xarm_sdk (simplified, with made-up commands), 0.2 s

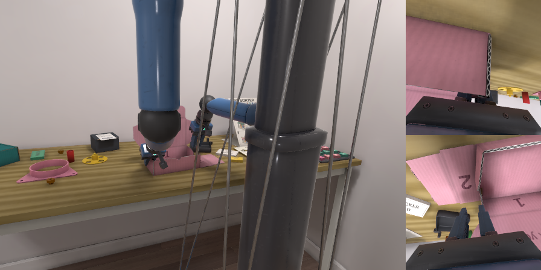R 489 -125 867, 42 0 -91, 1 100 0, 24. L 490 112 815, 69 -4 -73, 5 100 0, 13. Base. Camera -452 419 1194, 82 -51 -25, -52 -86 3
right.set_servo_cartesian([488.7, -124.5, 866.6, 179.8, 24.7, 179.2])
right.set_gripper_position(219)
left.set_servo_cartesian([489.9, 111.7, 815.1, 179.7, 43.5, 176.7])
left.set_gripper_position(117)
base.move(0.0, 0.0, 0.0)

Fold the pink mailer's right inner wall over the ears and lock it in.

right.set_servo_cartesian([475.3, -167.3, 870.9, 180.5, 16.4, 178.4])
right.set_gripper_position(2)
left.set_servo_cartesian([490.2, 111.6, 814.2, 179.5, 43.4, 176.5])
left.set_gripper_position(0)
base.move(0.0, -0.1, 0.0)
